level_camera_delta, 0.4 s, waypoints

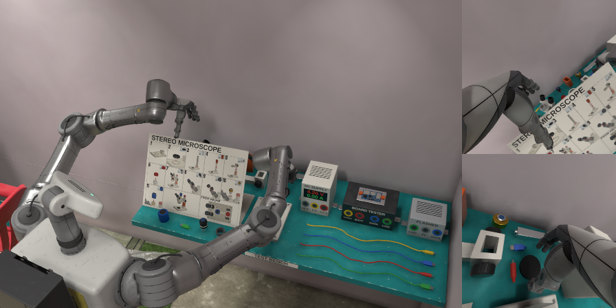R 122 1318 1437, 0 100 -1, 77 0 64, 73, tips 11 6 134, 26 95 136, 6 96 135, -11 44 71. L -229 1012 1446, 0 100 0, -48 0 -88, 104, tips 9 10 133, 25 -112 135, 7 -113 135, -11 -113 131. Base. Camera 1362, -4 62 78, 100 7 0

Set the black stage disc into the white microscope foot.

R500531500500500500501t500500500i500500500m500500500r500500500 L500500500500500500500 B500500500
